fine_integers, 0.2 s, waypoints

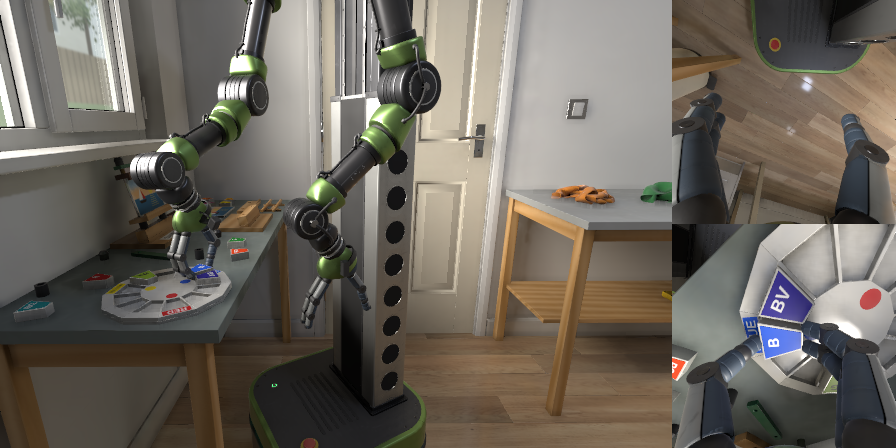R 368 30 776, 2 1 -100, 85 53 2, 42, tips 0 -32 145, 12 27 146, -12 26 146. L 112 219 684, 0 0 -100, -100 5 0, 126, tips 0 75 145, 12 -74 147, -12 -74 147. Base. Camera 477 864 1089, -47 -84 -26, -87 49 -1
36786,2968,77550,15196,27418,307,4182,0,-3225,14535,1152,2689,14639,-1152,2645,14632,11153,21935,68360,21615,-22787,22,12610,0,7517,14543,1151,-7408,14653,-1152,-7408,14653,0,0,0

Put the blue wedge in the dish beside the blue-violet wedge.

36787,3000,77111,15198,27424,304,2705,0,-2345,14385,1151,2006,14457,-1152,1966,14455,11166,21947,68351,21616,-22788,27,12610,0,7520,14542,1152,-7410,14652,-1151,-7410,14652,-15,2,-1
